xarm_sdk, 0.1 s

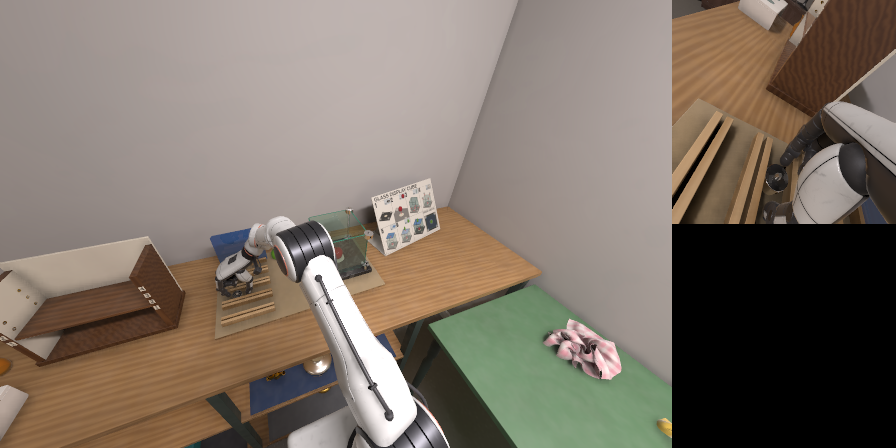R 700 300 32, 0 4 -100, 17 98 4, 34, tips 18 27 176, 21 103 178, 9 62 105, -14 57 92, -31 57 83. Base. Camera 24 127 791, 76 -28 -59, -35 -94 0
arm.set_servo_cartesian([700.3, 299.6, 32.4, 177.7, -0.3, 170.2])
arm.set_gripper_position(209)
arm.move_thumb(18.1, 27.4, 176.2)
arm.move_index(21.2, 102.8, 178.3)
arm.move_middle(8.9, 61.7, 104.8)
arm.move_ring(-13.8, 56.5, 92.4)
arm.move_little(-30.7, 56.6, 83.0)
base.move(0.0, 0.0, 0.0)

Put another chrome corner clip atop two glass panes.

arm.set_servo_cartesian([698.6, 299.5, 29.1, 177.7, -0.3, 169.9])
arm.set_gripper_position(233)
arm.move_thumb(23.6, 24.8, 177.2)
arm.move_index(21.1, 102.6, 178.2)
arm.move_middle(8.8, 62.1, 105.2)
arm.move_ring(-13.8, 56.7, 93.5)
arm.move_little(-30.1, 56.6, 83.7)
base.move(-0.1, 0.1, 0.0)
